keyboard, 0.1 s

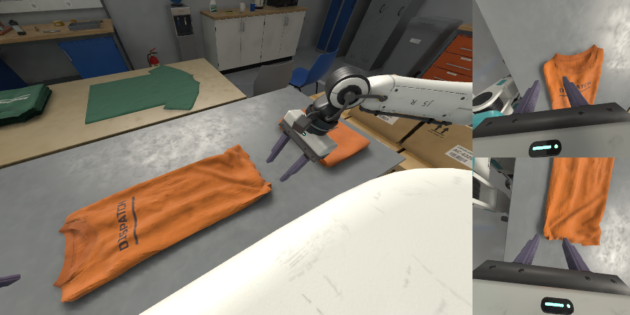R 125 388 284, -29 96 -1, -48 -14 87, 60. L -423 387 -19, 16 96 24, -48 -14 87, 60. Base. Head -28 50. Camera 529, 0 76 64, 100 0 0

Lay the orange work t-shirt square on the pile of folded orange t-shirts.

R> a6 w3 q2 l1 L> d4 w3 q2
